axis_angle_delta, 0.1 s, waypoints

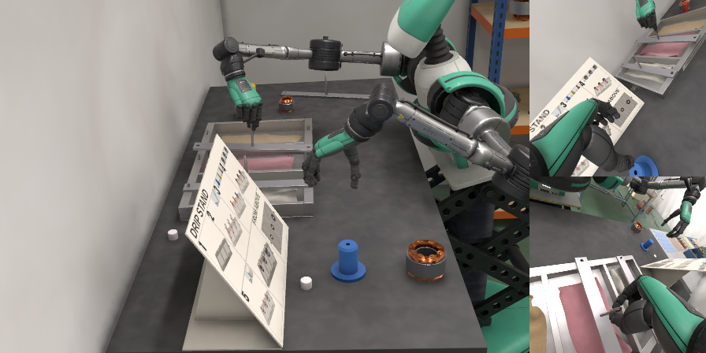R 605 -26 145, 7 -9 -99, -53 84 -11, 0, tips 15 38 124, 17 56 125, 7 45 63, -10 43 56, -22 42 51. L 419 432 197, 0 0 -100, -90 44 0, 71, tips 15 -4 125, 21 -90 126, 4 -90 126, -13 -90 122, -27 -92 108. Base. Camera 539 1632 845, 2 -89 -46, -100 1 -7

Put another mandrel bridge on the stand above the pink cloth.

right position: 0.1 0.1 0.0; rotation: 0.80 -0.60 0.05 0.1; thumb: 0.0 1.0 -0.3; index: 0.1 -0.9 -0.4; middle: 0.0 0.0 0.1; ring: 0.0 -0.1 0.0; little: 0.1 -0.1 0.1
left position: -0.1 0.0 0.1; rotation: 0.14 -0.18 -0.97 0.5; gripper: 7.0; thumb: 0.0 0.0 0.0; index: 0.0 0.0 0.0; middle: 0.0 0.0 0.0; ring: 0.0 0.0 0.0; little: 0.0 0.0 0.0
base: 0.0 0.0 0.0
